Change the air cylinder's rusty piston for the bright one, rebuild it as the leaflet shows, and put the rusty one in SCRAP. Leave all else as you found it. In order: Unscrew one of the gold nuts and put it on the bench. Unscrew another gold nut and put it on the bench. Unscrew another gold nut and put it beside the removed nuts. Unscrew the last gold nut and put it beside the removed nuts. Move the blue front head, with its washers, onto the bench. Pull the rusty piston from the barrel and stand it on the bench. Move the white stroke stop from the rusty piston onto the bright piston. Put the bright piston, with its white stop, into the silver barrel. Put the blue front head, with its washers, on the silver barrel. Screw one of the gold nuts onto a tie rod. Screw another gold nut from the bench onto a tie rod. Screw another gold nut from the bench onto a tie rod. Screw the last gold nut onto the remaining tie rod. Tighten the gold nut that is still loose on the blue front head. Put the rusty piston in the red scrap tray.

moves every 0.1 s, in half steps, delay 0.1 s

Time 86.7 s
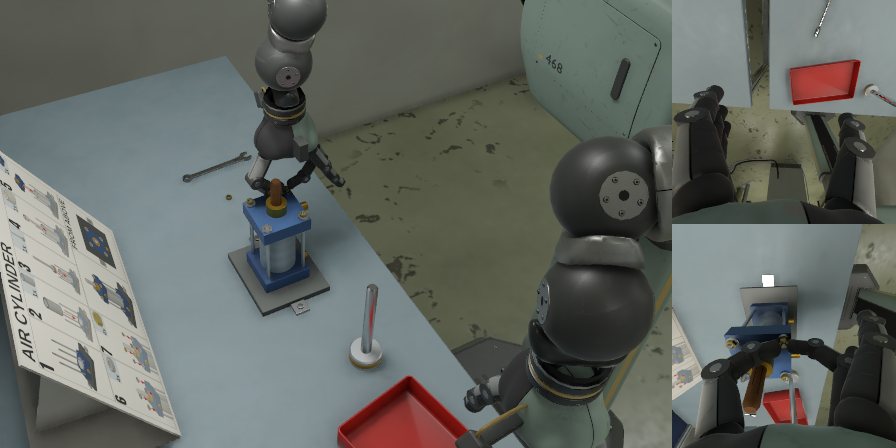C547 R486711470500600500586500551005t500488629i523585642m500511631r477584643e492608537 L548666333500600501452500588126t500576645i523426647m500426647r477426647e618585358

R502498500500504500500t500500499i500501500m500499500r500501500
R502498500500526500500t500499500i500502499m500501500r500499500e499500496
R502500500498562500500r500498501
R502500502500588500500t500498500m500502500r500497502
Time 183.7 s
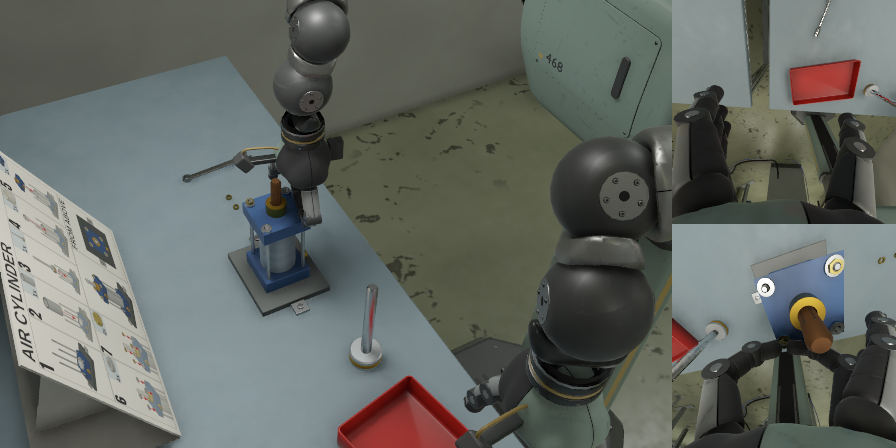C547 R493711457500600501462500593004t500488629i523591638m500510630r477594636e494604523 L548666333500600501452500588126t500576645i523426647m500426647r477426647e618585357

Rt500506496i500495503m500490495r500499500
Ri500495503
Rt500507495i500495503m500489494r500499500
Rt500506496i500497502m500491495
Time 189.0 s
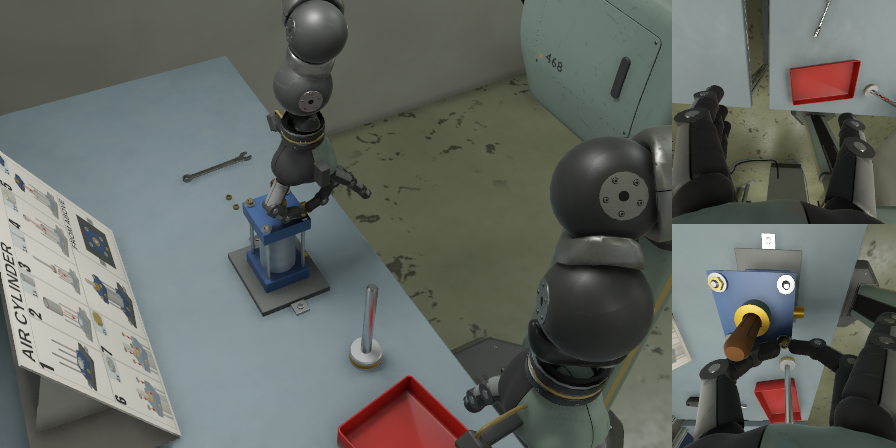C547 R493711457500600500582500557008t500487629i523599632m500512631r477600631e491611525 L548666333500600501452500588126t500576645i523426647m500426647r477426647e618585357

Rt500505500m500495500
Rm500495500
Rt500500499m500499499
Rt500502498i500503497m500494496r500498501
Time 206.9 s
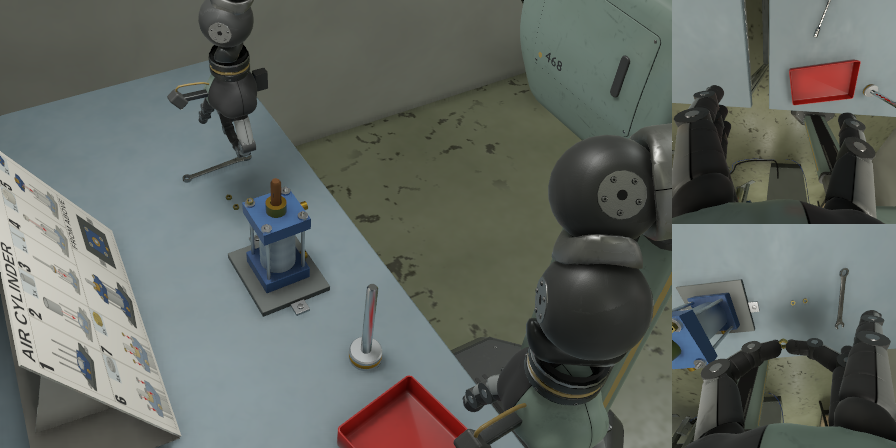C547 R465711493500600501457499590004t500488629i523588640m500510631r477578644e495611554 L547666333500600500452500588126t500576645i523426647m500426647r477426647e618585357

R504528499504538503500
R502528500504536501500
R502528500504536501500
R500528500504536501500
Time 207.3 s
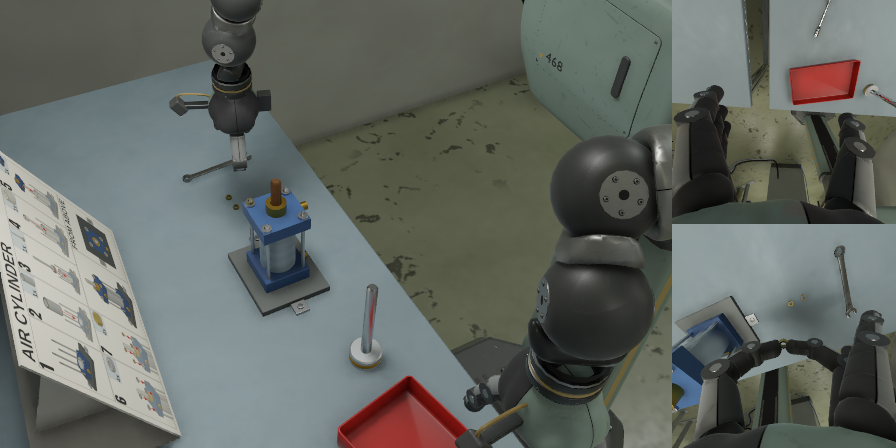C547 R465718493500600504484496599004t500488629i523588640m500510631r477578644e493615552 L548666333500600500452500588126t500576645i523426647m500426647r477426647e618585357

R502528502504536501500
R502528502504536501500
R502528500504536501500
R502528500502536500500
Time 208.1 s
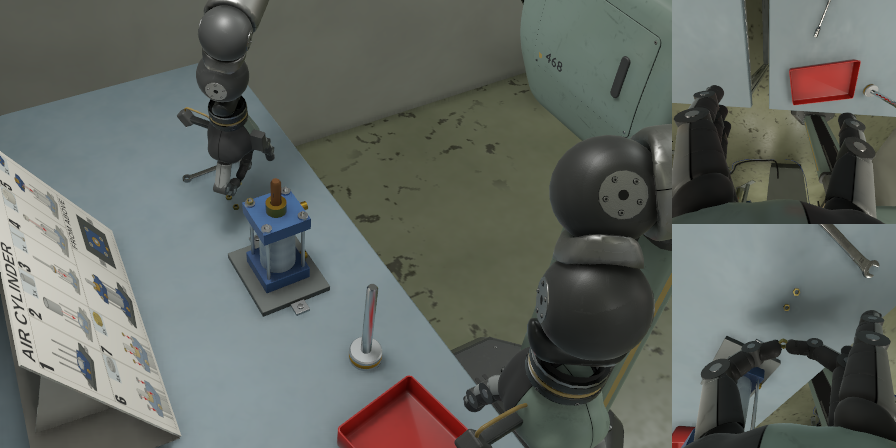C547 R465731493504599510540489591004t500488629i523588640m500510631r477578644e489624545 L548666333500600500452500588126t500576645i523426647m500426647r477426647e618585357

R500528500502536498500e494516478
R500528500502536498500e494520478
R502528500502536498500
R502530502503536496500
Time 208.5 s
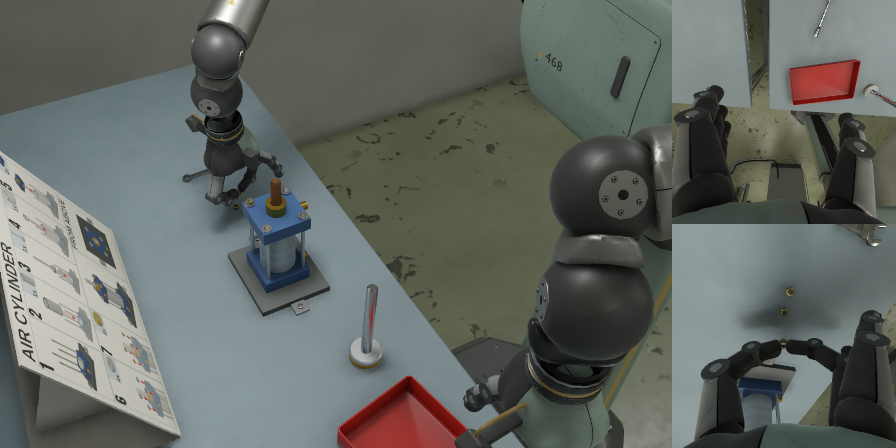C547 R465738493508599510563487576004t500488629i523588640m500510631r477578644e488629542 L548666333500600500452500588126t500576645i523426647m500426647r477426647e618584357

R502528502503536496500
R502528502502536498500
R502528502500528498500
R502526502500518498500
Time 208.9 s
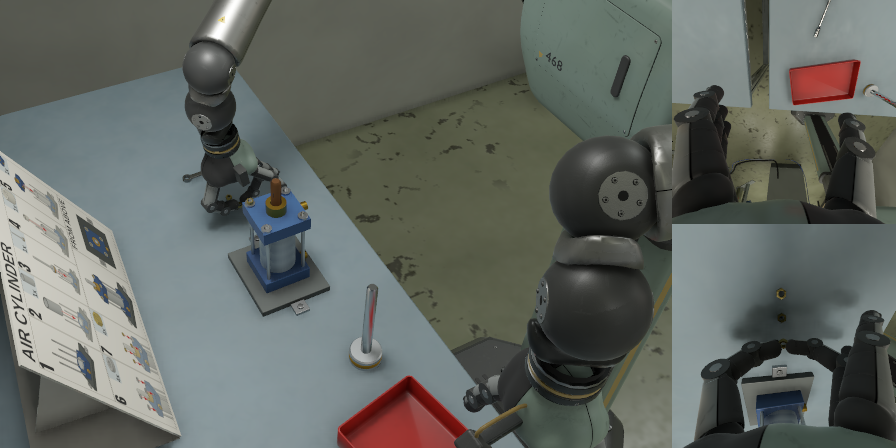C547 R465744493513599510582484555004t500488629i523588640m500510631r477578644e487635541 L548666333500600501452500588126t500576645i523426647m500426647r477426647e618584357

R502516502500510500500
R502504500
hold
hold
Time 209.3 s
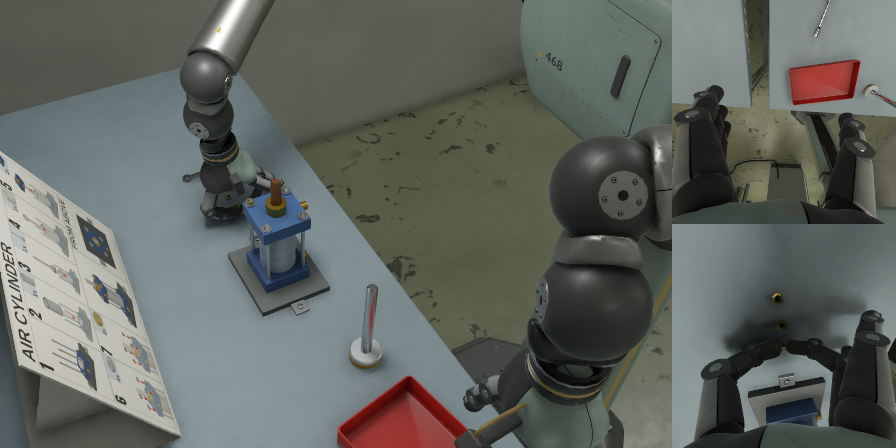C547 R465748493515599508586483548004t500488629i523588640m500510631r477578644e487638541 L548666333500600500452500588126t500576645i523426647m500426647r477426647e618584357

hold
hold
hold
R502498500
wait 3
R502500500
R502504500
R502508502
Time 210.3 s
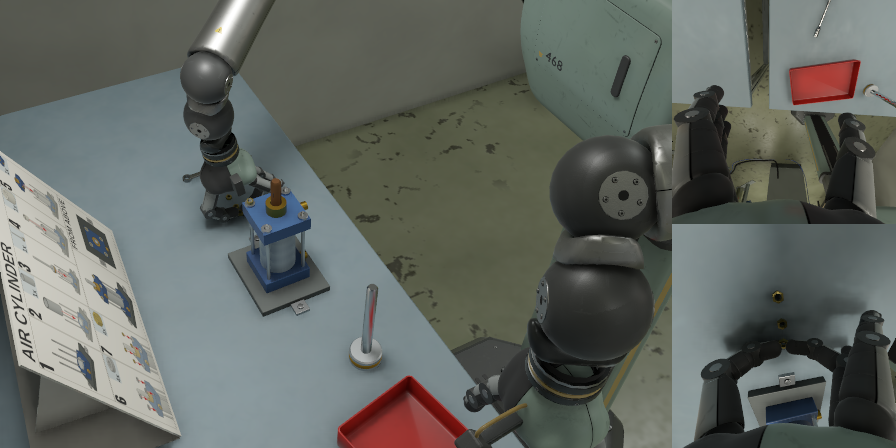C547 R465748493515599508586483548004t500488629i523588640m500510631r477578644e487638540 L548666333500600500452500588126t500576645i523426647m500426647r477426647e618584357

R502508502
R502508500
R502498502
hold
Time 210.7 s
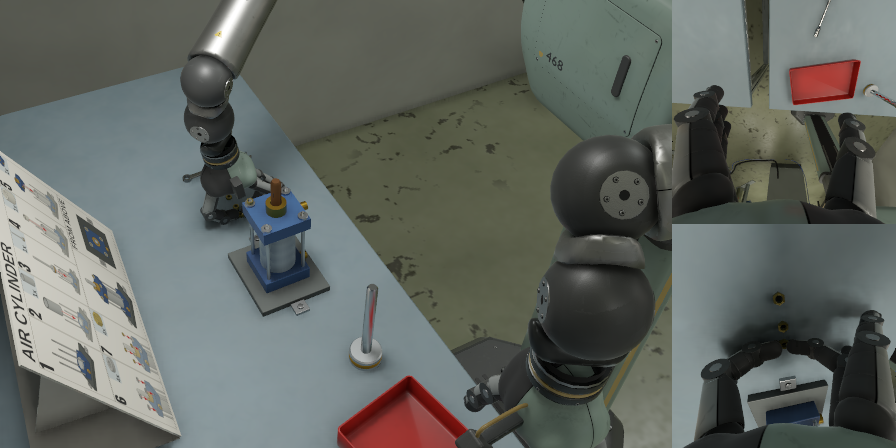C547 R465750493515599508586483548004t500489628i523588640m500510631r477578644e487639540 L548666333500600500452500588126t500576645i523426647m500426647r477426647e618584357

R502498500
hold
hold
hold
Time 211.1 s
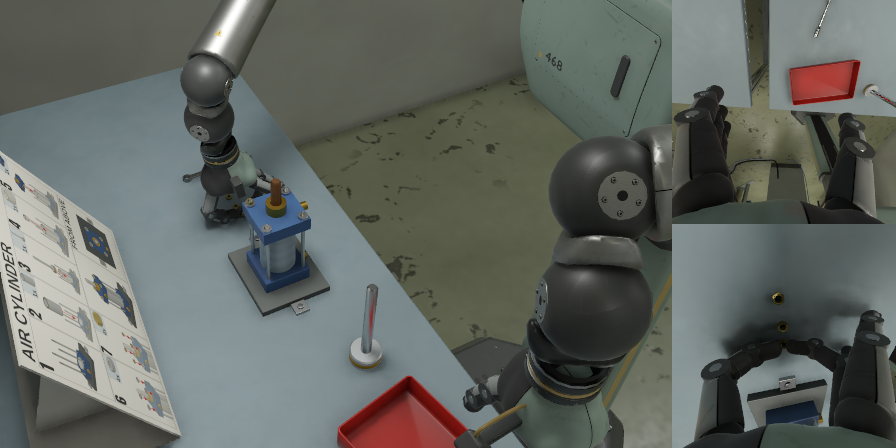C547 R465750493515599508586483548004t500488629i523588640m500510631r477578644e487638540 L548666333500600500452500588126t500576645i523426647m500426647r477426647e618584357

Rt500504498m500493497
Rt500501499m500498499
R502494500t500499500m500501500
R502480500
R503464496t500498500m500502500
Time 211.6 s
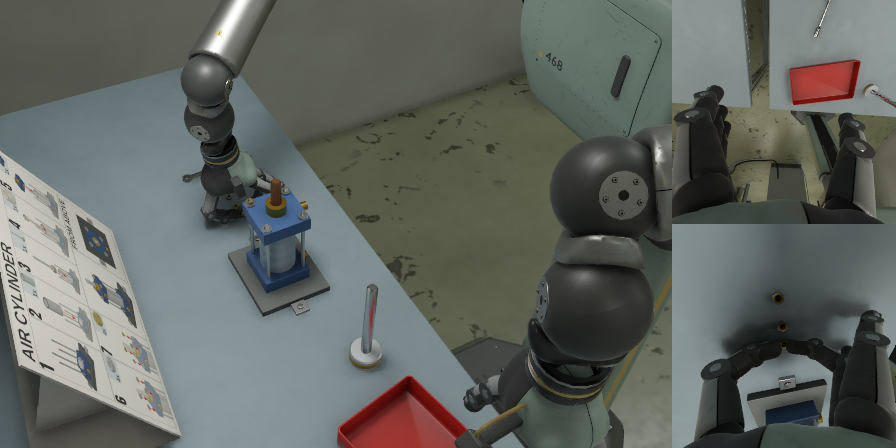C547 R465749493515599508586483548004t500488629i523588640m500510631r477578644e487638540 L548666333500600500452500588126t500576645i523426647m500426647r477426647e618584357

R507452487497502504500t500499500i500506496r500510495
R510442473497502505500r500516491
R514432462497502505500i500511492
R516424452497502505500m500500499r500512492
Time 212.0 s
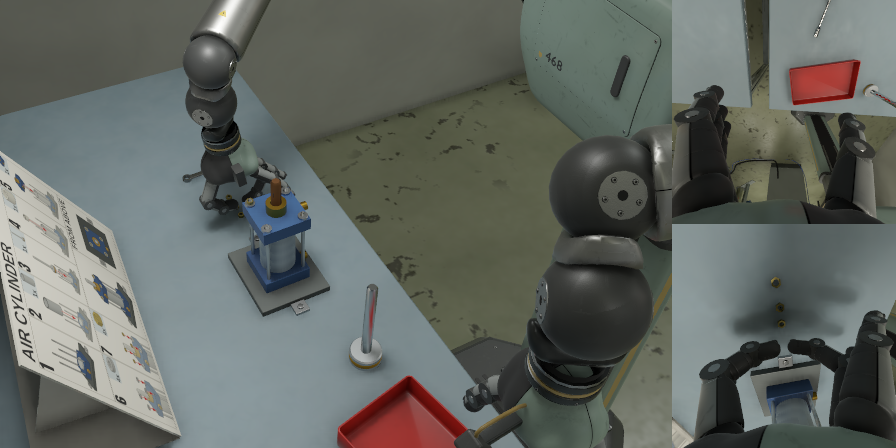C547 R466739490513599507587486547007t500487629i523592638m500512631r477586640e488633542 L548666333500600500452500588126t500576645i523426647m500426647r477426647e618584357

R517420448497502505500i500507494r500509494e501456474
R518414444496504507500i500506494r500507494e504440468
R517414446496504507500i500504496r500505496e508434469
R517420448496502507500i500503498e511436466
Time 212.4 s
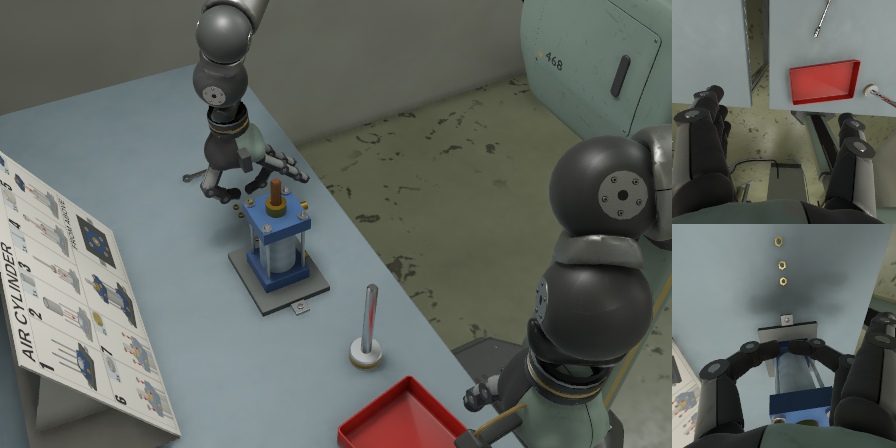C547 R469722478507600504589492546007t500487629i523598633m500512630r477601631e488623539 L547666333500600500452500588126t500576645i523426647m500426647r477426647e618584357

R515426454497502505500r500504497e511448467
R514438462497502504500i500504496r500502498e510464473
R510452469497502504500i500503497e509472477
R509466477499502504500e508474479
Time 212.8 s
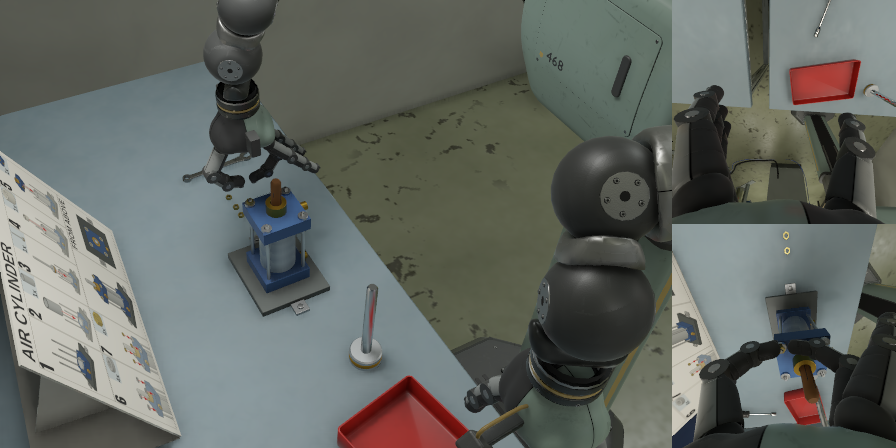C547 R472706467503600501590497544007t500487629i523600632m500512630r477602630e491611534 L548666333500600501452500588126t500576645i523426647m500426647r477426647e618584357

R508482481r500502498e506480479
R506502489498500502500i500501499e502492482
R503520495498500502500
R502526500
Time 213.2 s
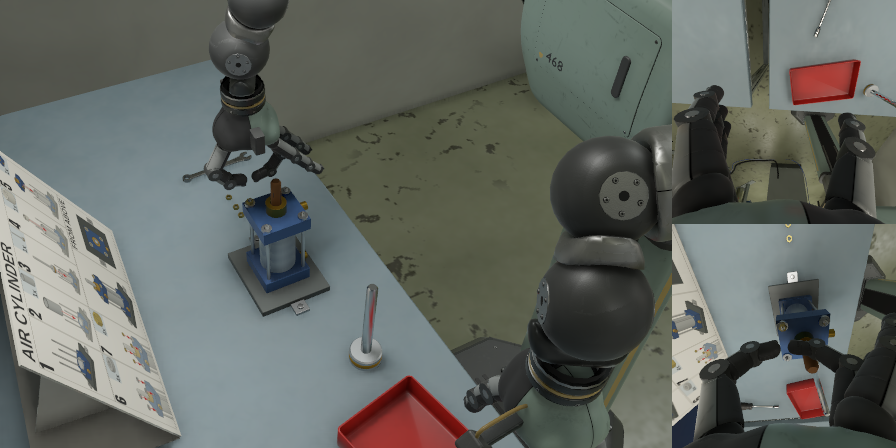C547 R473702463500600501590499543007t500487629i523602629m500512630r477601631e492606530 L548666333500600501452500588126t500576645i523426647m500426647r477426647e618584357

R502518502
hold
hold
hold
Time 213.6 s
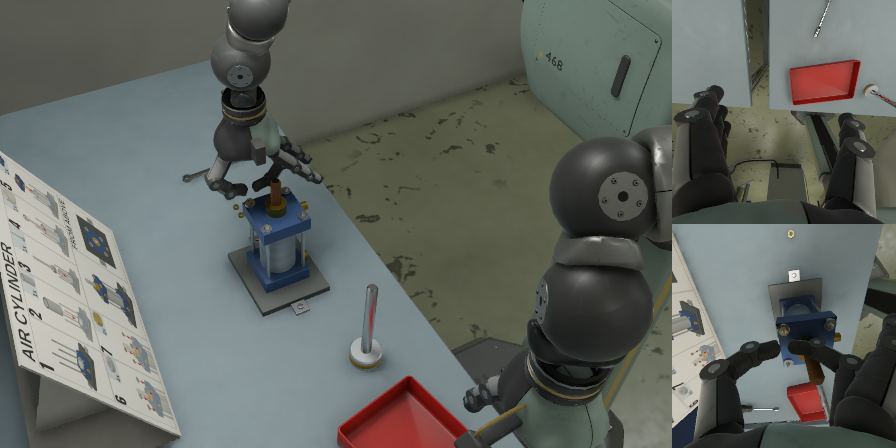C547 R473706462500600500590500543007t500487629i523603629m500512630r477601631e492608530 L548666333500600501452500588126t500576645i523426647m500426647r477426647e618584357

hold
hold
R499512504500504500500
R499524504500508500500
R501526504500510500500
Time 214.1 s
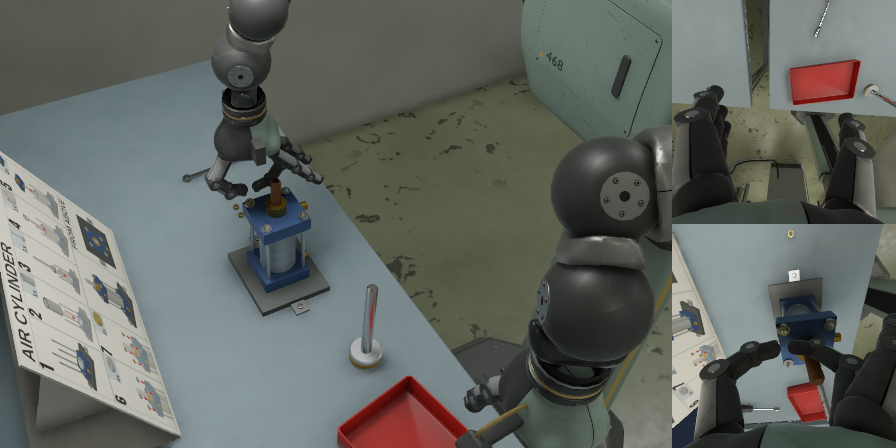C547 R473707462500600500591500542007t500487629i523603629m500512630r477601631e491609530 L548666333500600501452500588126t500576645i523426647m500426647r477426647e618584357

R501520504500508502500
R501512504
hold
hold
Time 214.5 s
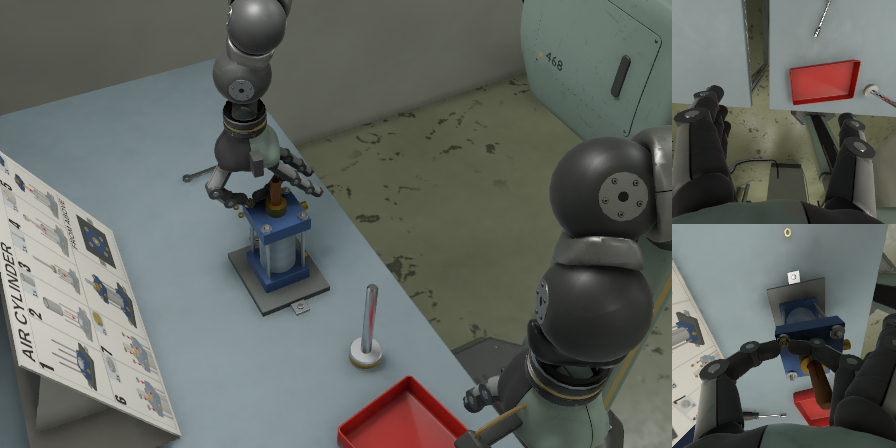C547 R473712463500600500593500537007t500487629i523603629m500512630r477601631e490612529 L548666333500600501452500588126t500576645i523426647m500426647r477426647e618584357

Rt500501500m500499500r500502498
Rt500505500m500495500
hold
Rt500500499m500499500
Rt500502497i500498502m500494496r500501499
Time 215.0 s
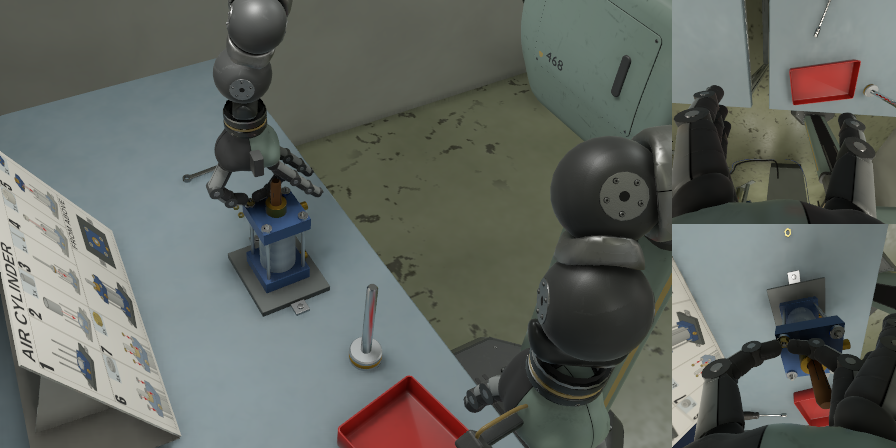C547 R473711463499600500593500537005t500488630i523603629m500511632r477600631e490612530 L548666333500600501452500588126t500576645i523426647m500426647r477426647e618584357

Rt500505495i500495504m500490493r500498502
R502498502500492500500t500507495i500494505m500488492r500494504
R502498502500454500500i500494505r500493505
R502498502500412500500t500508496i500494505r500494505e506482489
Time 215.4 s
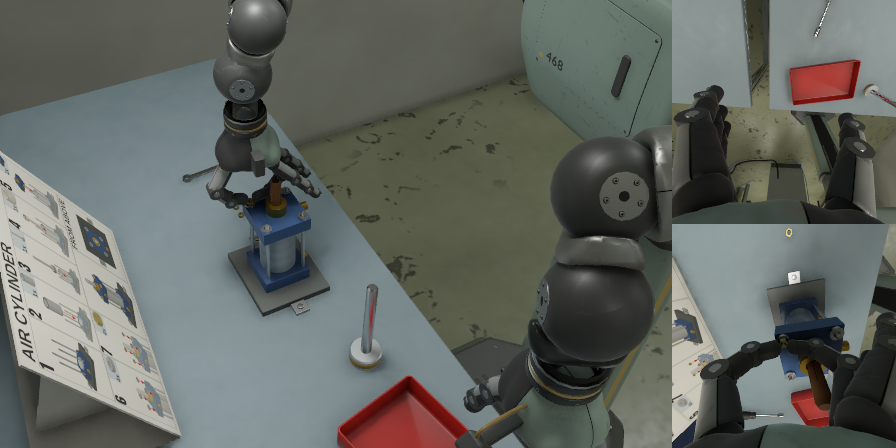C547 R473712463500600500590500544005t500488629i523598633m500511631r477596635e490612529 L548666333500600501452500588126t500576645i523426647m500426647r477426647e618584357

R502498502500394500500i500493505r500493504
R502498502500392500500i500493504r500493504e502494492
R502498502500392500500t500508495i500493504r500493504
R502498502500390500500i500493504r500493504e499502496
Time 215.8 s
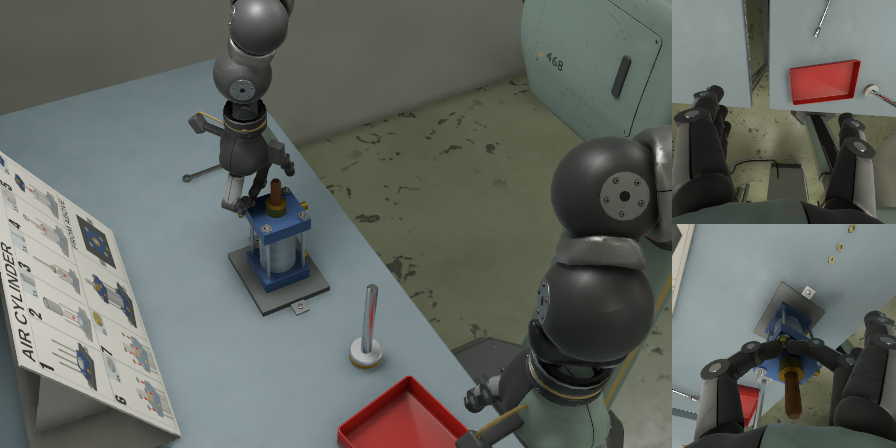C547 R473712463500600500532500595005t500488629i523589639m500511631r477587640e492609528 L548666333500600501452500588126t500576645i523426647m500426647r477426647e618584357

R502498502500390500500i500493504r500493504
R502498502500398500500i500493504r500494503
R502498500500434500500i500493503r500496502
hold
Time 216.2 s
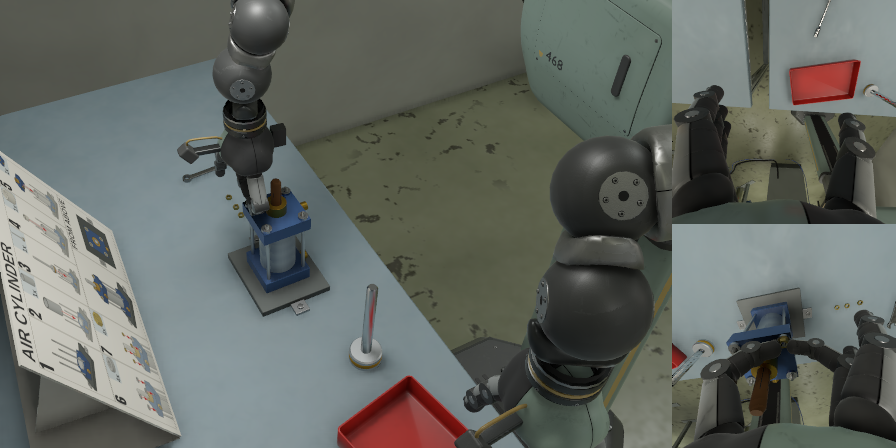C547 R473712463500600501457499590005t500488629i523582643m500511631r477580644e492607528 L548666333500600501452500588126t500576645i523426647m500426647r477426647e618584357

hold
R502498502
Rt500506497m500490495r500499500
R502498502500502500500t500502499m500496498r500499500
R502498502500510500500t500499500m500501500r500501500
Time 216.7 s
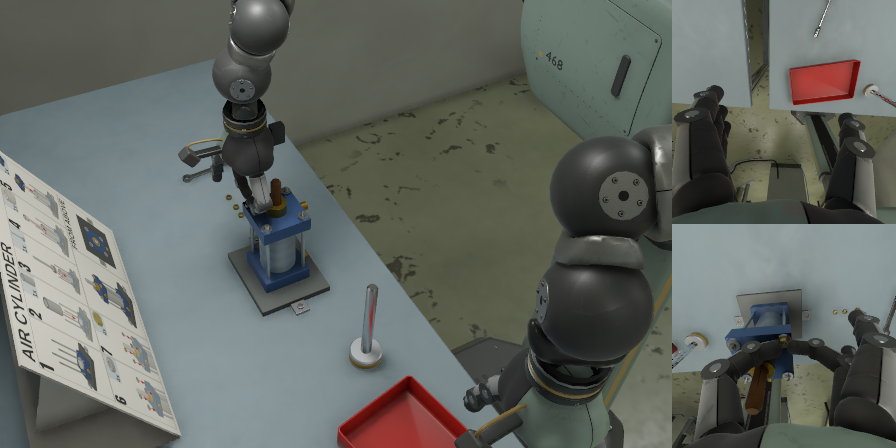C547 R473712463500600500453500588005t500488629i523578645m500511631r477578645e492606527 L548666333500600501452500588126t500576645i523426647m500426647r477426647e618584357

R502498502500542500500r500501500
R502498502500576500500t500498500
R502500502500592500500i500507497m500501500r500507497
R502500502500594500500i500516492r500513492
